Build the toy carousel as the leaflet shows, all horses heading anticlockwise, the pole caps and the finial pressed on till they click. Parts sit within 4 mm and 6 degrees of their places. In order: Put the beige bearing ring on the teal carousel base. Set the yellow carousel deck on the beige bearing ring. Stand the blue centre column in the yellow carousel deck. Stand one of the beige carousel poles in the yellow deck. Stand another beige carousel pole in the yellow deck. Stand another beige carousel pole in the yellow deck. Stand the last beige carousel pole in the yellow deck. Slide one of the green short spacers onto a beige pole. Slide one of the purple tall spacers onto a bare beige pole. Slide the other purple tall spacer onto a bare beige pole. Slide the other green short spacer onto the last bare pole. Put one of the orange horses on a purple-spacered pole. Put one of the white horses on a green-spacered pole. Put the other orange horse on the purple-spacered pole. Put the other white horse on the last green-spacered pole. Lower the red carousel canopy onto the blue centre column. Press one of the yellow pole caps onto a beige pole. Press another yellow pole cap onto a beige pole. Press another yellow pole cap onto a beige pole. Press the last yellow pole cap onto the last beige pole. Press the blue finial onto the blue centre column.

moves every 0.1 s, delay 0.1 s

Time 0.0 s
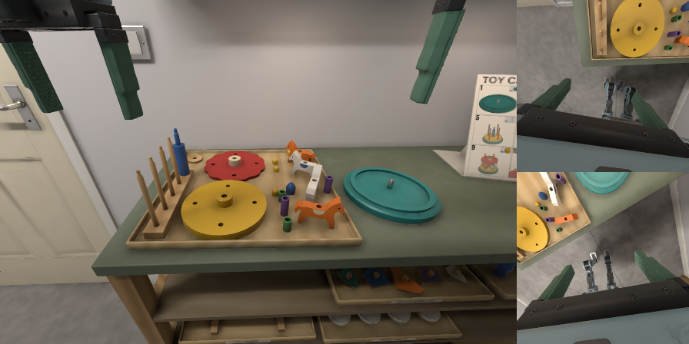C531 R557512301500600499597500475110e597493246 L450518313500600499597500476110e395483262 E514531

hold
R501502496
R502504491
R504508482
R507513471
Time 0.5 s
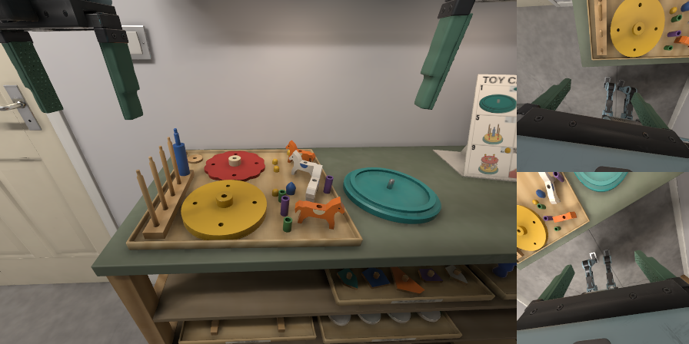C531 R558514297500600499597500475110e601494243 L450518313500600499597500476110e396483262 E514531

R509517461
R511520454
R511522451e535520477
R511522451e533526481
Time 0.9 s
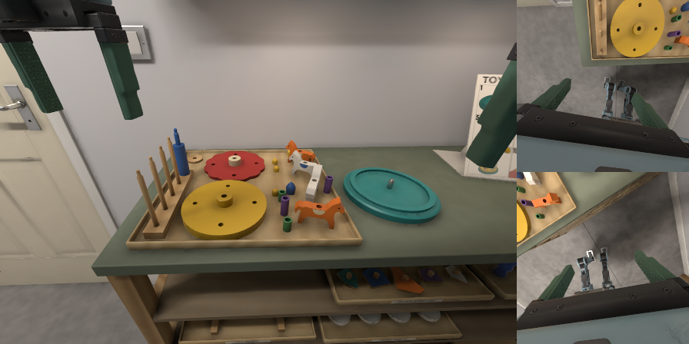C531 R562523278500600500597500475110e615500233 L450518313500600499597500476110e395483262 E514531

R512523450e530526479
R512523450e527526478
R511521453
R510518459
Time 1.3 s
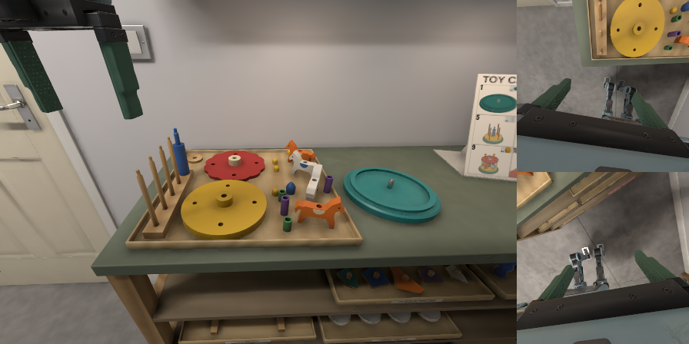C531 R566532257500600500597500475110e627511223 L450518313500600499597500476110e395483262 E514531

R507514469e513516485
R504509480e508512493
R502505490e504507497
R501502496
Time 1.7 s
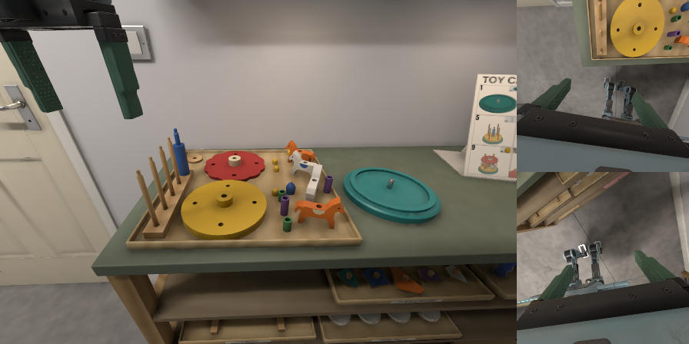C531 R569537247500600500597500475110e631516218 L450518313500600499597500476110e395483262 E514531

hold
hold
hold
R500498500e500502505 L500498500
R500493499e499503512 L500493499e501492497
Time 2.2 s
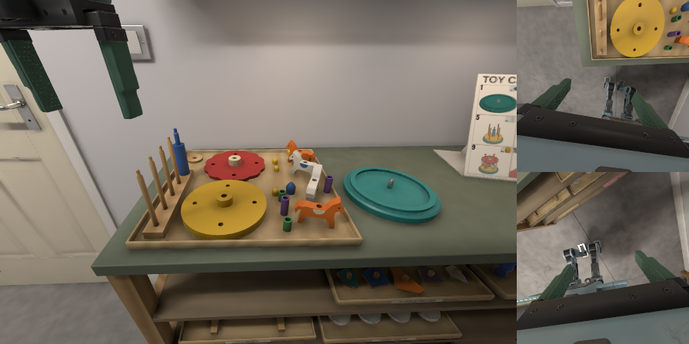C531 R569537247500600499597500475110e631516219 L450518313500600499597500476110e396482262 E514531

R500487499501500500500e499497510 L500487499e501485496
R499482500e499486502 L500481499e502480496
R499477500e498478498 L500476499e503477496
R500472499e497475498 L500473500501500500500e504476496
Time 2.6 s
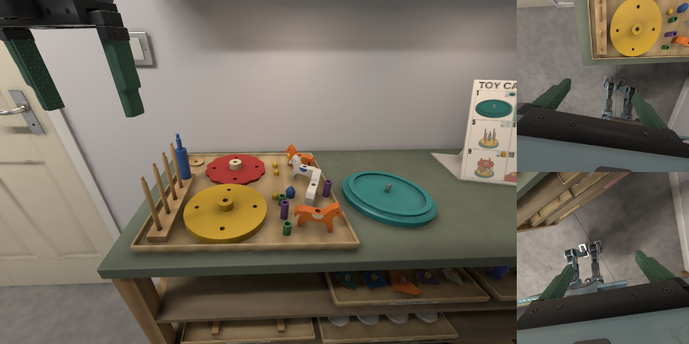C531 R569537248500600500597500475110e631518223 L450517314500600499597500477110e397481262 E514531

R500473500e497476497 L500474500e504477496
R500479500e498479497 L500479500e502480497
R500481500e499481497 L500481500e502480498
R500480500e499479497 L500480500e502479498
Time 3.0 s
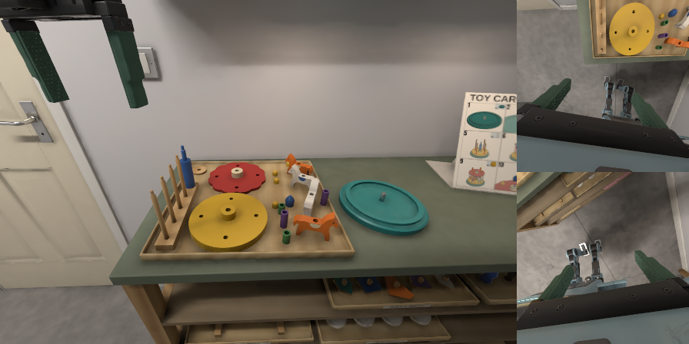C531 R569535250500600500597500475110e631517224 L451515317500600500597500477110e399480263 E514531

R500479500e499479497 L500479500e502479498
R500479500e499479497 L499478500e502479498
R500480500e499479497 L500479500e502479498
R500479500e499478497 L500479500e502479498
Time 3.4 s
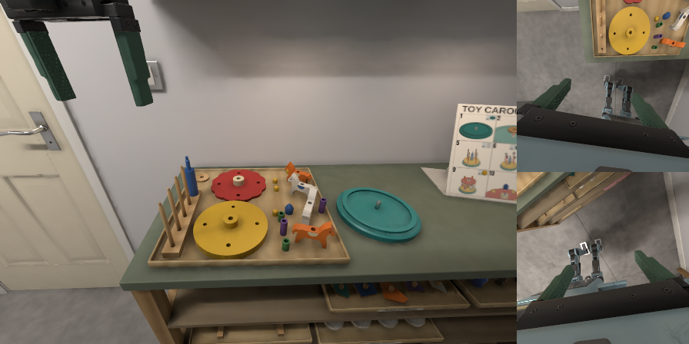C531 R570535253500600500597500475110e631517225 L451515319500600500597500477110e400480265 E514531

R500478500e499478497 L500479500e502478497
R500478500e499478497 L500479500e502478497
R500480500e499479497 L500480500e502478498
R500481501e499480497 L500481501e501478498
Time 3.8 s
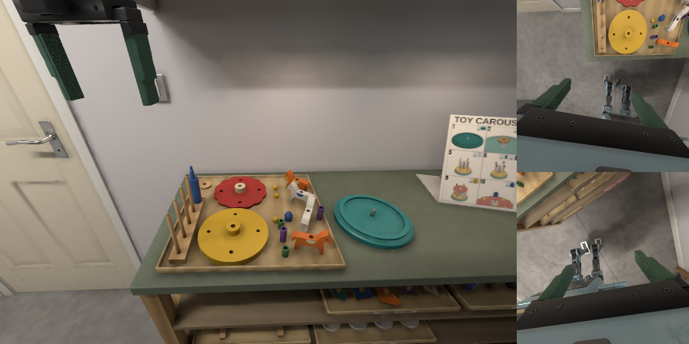C531 R571536256500600500597500475110e631518227 L452516322500600500597500477110e402481267 E514531

R500485501e500481496 L500485501e500478499
R500491501e500487496 L501492502499500500500e500484500
R501498501499500500500 L501499502
hold
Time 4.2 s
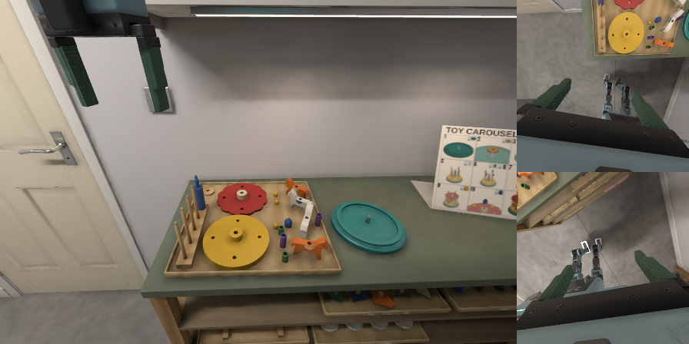C531 R572540260500600500597500475110e632522229 L453520326500600499597500476110e403483271 E514531

hold
hold
hold
hold
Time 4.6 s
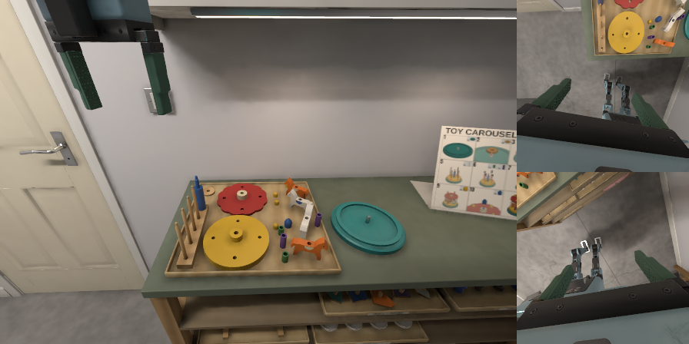C531 R572539260500600499597500475110e632521229 L453520326500600499597500476110e403483270 E514531

L499499500
L496499500500499500500
L492499499501498500500
L489499499502497500500
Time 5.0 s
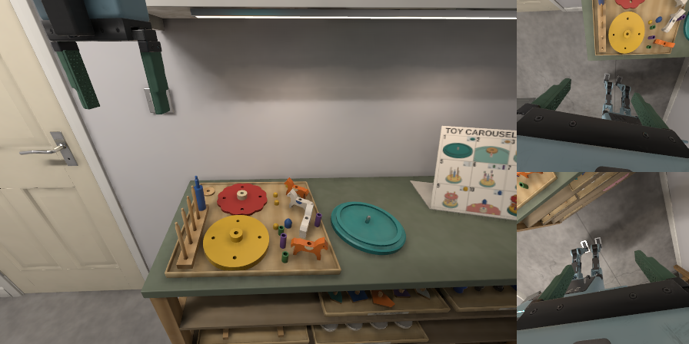C531 R572539260500600499597500475110e632521229 L451520326499600500598500478110e402483270 E514531

L485499499502496500500
L482498498502496500500e490500489
L479499497502495500500e488500487
L476499496502494500500e485501486
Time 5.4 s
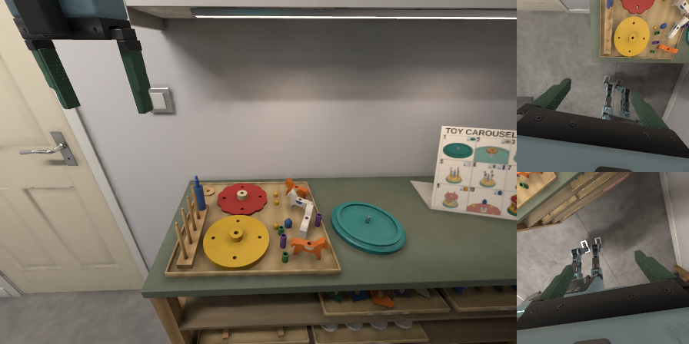C531 R572539260500600499597500475110e632521229 L444520325499600503599501484110e397484265 E514531

L472500495502493500500e483503484
L470502494503493500500e481505483
L469504493503492499500e479507482
L468505492502492499500e478508481
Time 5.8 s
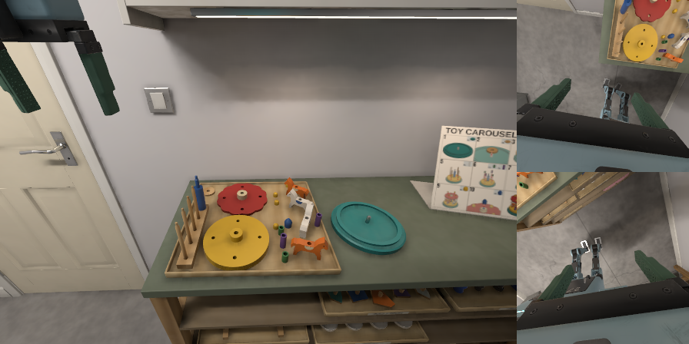C531 R572539260500600499597500475110e632521229 L431520323500600507600501495110e389486258 E514531

L467508491502492499500e477511480
L467511490502492498500e476514480
L468514489501493497500e475517480
L470517489501493497500e476519480
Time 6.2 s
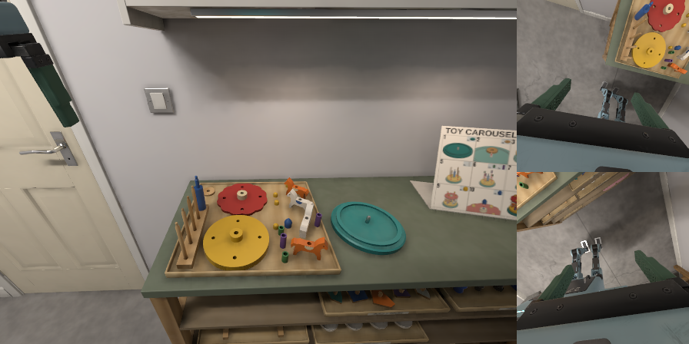C531 R572539260500600499597500475110e632521229 L417525319502600509600497507110e378492249 E514531

L473521488501493496500e476522481
L477523488501494496500e476525483
L481525488500496495500e477528486
L486528489500497495500e478530488
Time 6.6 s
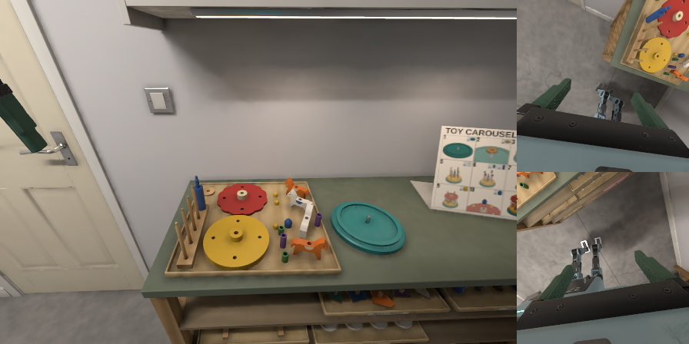C531 R572539260500600499597500475110e632521229 L407535313508599511598490515110e367503242 E514531

L490529491500498494500e480532491
L494527493499498493500e482533495
L496526494498498492500e484535499
L499524497498498492500e486535502
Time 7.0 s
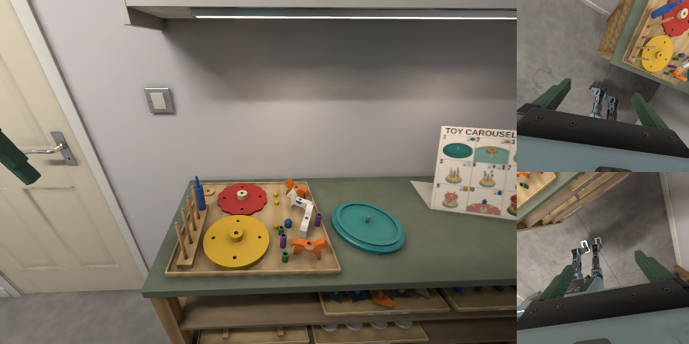C531 R572539260500600499597500475110e632521229 L404547310518598511596480519110e359518239 E514531

L502523499497499491500e489534506
L506521501497500491500e492533510
L510520503497502492500e494533514
L515518504497503493500e497530518
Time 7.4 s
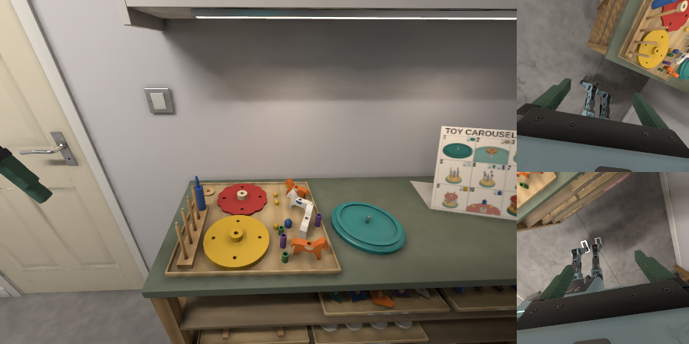C531 R572539260500600499597500475110e632521229 L406557310531595507593469519110e355533243 E514531

L519517504496504494500e500528523
L521514505497505495500e502525525
L524512505497507496500e504521526
L526509505498507498500
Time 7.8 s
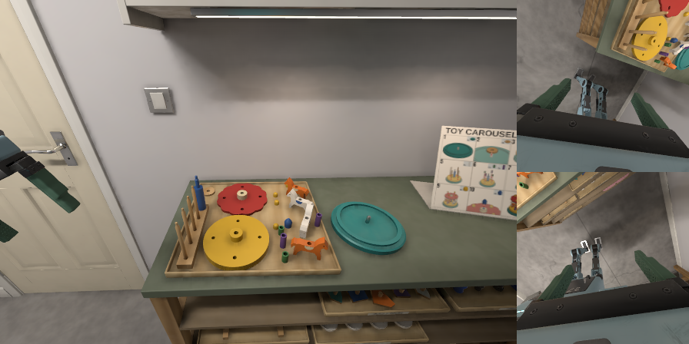C531 R572539260500600499597500475110e632521229 L416563312538592499591462514110e356543253 E514531

L527508505498507499500
L528506504499508500500e510511530
Re500498499 L528503504500508502500e511502527
L528501503500508503500e512497527
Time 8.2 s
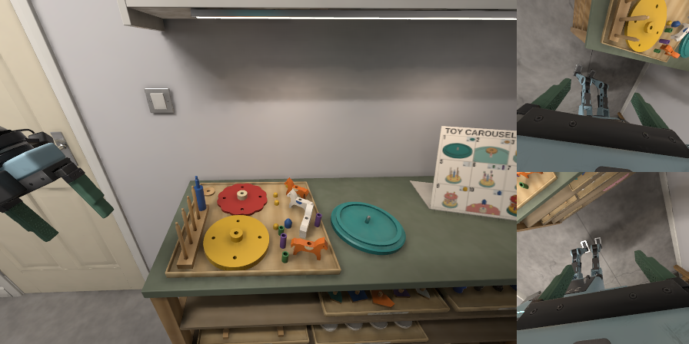C531 R572540260500600499597500475110e632522229 L428567315538592493593463504110e361549266 E514531

L526500502500508504500e512496526
L524499501501507505500e513493524
L522498500502507506500e514491523
L520497500502507506500e514489521
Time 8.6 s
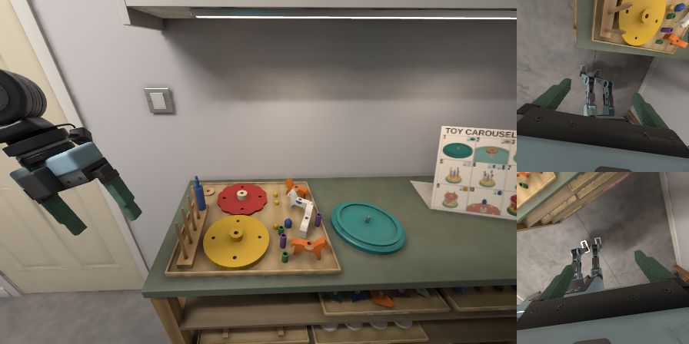C531 R572539260500600499597500475110e632521229 L438566315529595491595470493110e366545277 E514531

L519497500502506506500e514488519
L517496500502505507500e513485517
L514496500502504507500e512485515
Re500500499 L512496500503504507500e512485512
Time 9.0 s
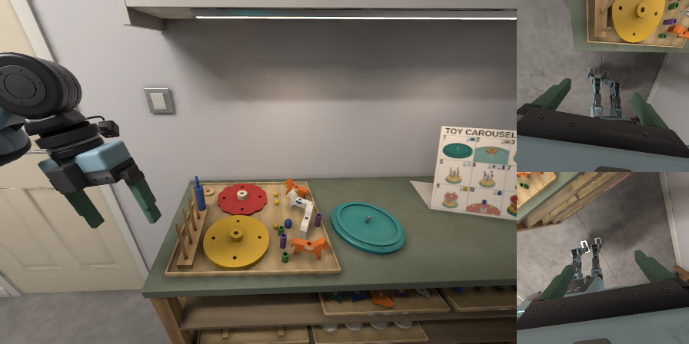C531 R572539260500600499597500475110e632521229 L446564315519598492597480484110e373539284 E514531

L510496500503504507500e511486510
L508496499503503506500e510485507
L507496500503502506500e510484506
L506497500503502505500e508488505
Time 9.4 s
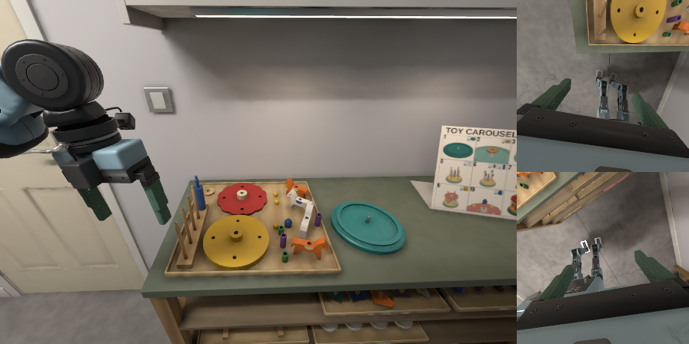C531 R572539259500600499597500475110e632521229 L449562314508600496597491479110e377532288 E514531

L505497500502502505500e508489505
L503498500502501504500e506491503
L502498500502501503500
L501498500501501503500
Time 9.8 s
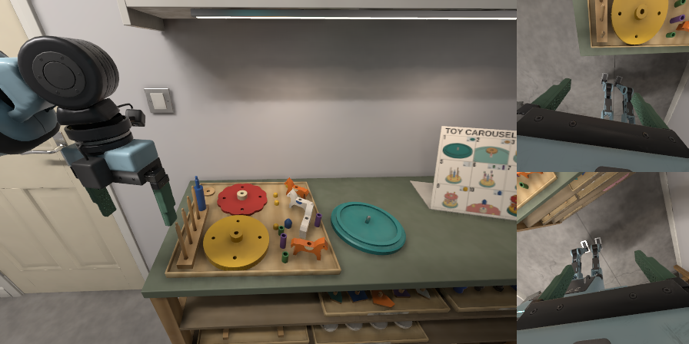C531 R572539260500600499597500475110e632521229 L451561315502600499597498477110e380529289 E514531

L501498500501500502500e503493500
hold
hold
hold
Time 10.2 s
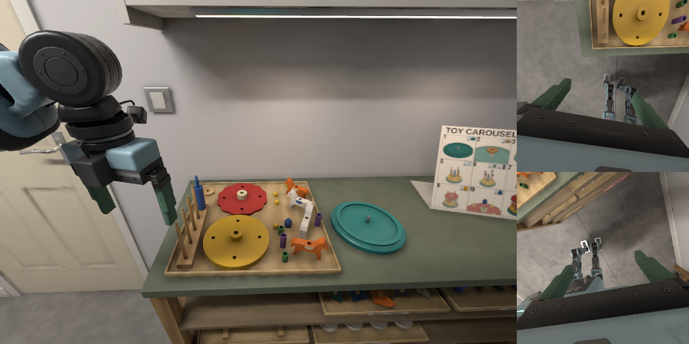C531 R572539260500600499597500475110e632521229 L451560314500600500597500477110e381526289 E514531

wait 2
B503497500
B508493500
B514487499
B520482499
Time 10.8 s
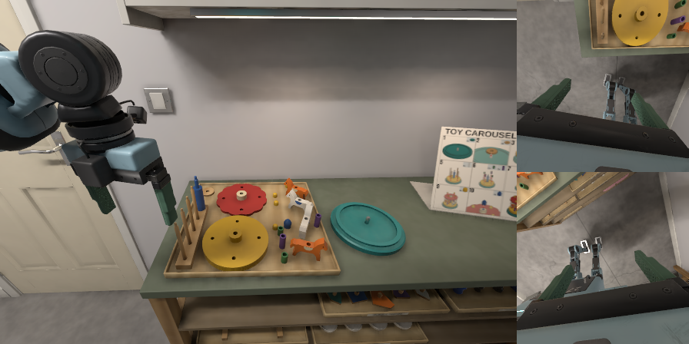C531 R572539260500600499597500475110e634521230 L451560315501600500597499477110e383527290 E514531

L502500501500500501500 B525478499
L502500501 B529474499
B533470498
B537467498
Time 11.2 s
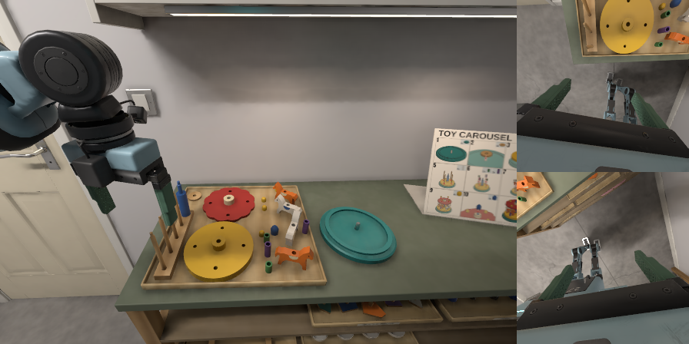C531 R572539260500600499597500475110e634521230 L451560315500600500597500477110e384526291 E514531

B539465498
B541464498
B541463498
B541463498
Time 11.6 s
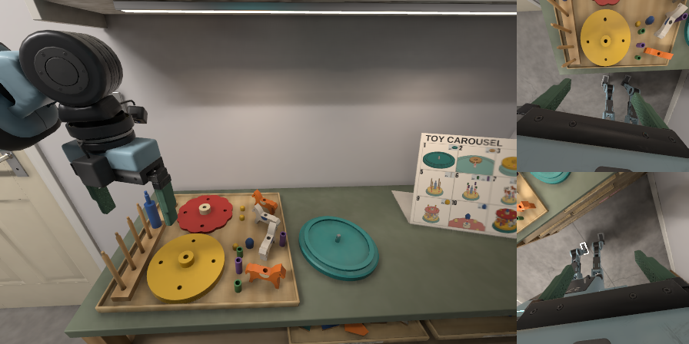C531 R572539260500600499597500475110e634521231 L451560314500600500597500477110e384526291 E514531

B540465498
B538466498
B535468499
B532472499
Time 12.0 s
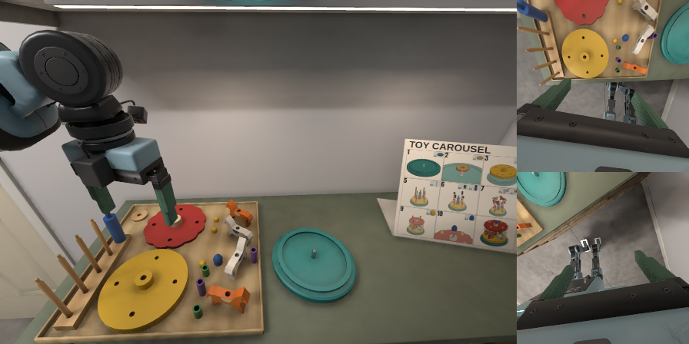C531 R572539259500600499597500475110e634521230 L451560314500600500597500477110e383526290 E514531

B528476499
B523480499
B518484499
B512489499
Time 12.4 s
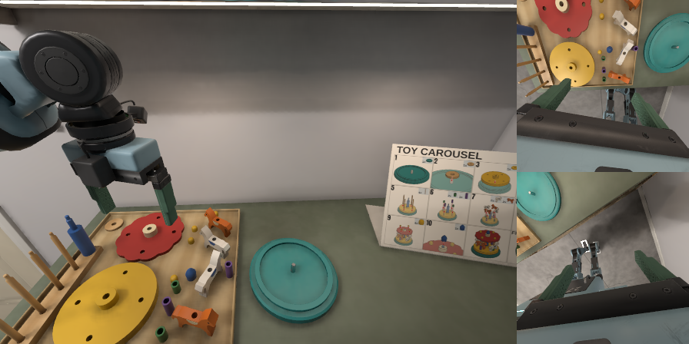C531 R572539259500600499597500475110e632521229 L451560314500600500597500477110e382526290 E514531

B506494499
hold
hold
hold
